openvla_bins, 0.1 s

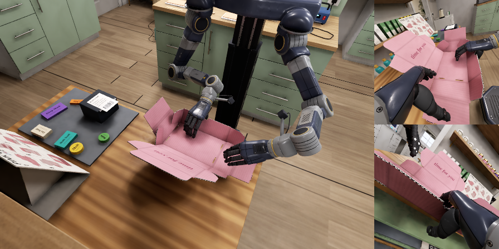R 41 35 994, -25 89 37, -41 25 -88, 58, tips 15 11 125, 21 83 125, 4 84 124, -12 84 122, -27 86 110. L 201 108 823, -14 36 92, 99 1 14, 96, tips 15 12 123, 21 -106 124, 4 -106 125, -13 -107 122, -28 -103 103. Base. Camera 1609, 4 -68 -73

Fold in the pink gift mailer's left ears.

128 128 128 128 128 128 152 128 128 128 128 128 128 128 128 128 128 128 128 128 128 128 141 131 121 142 120 117 255 128 128 128 128 128 128 128 128 128 128 128 128 128 128 128 128 128 128
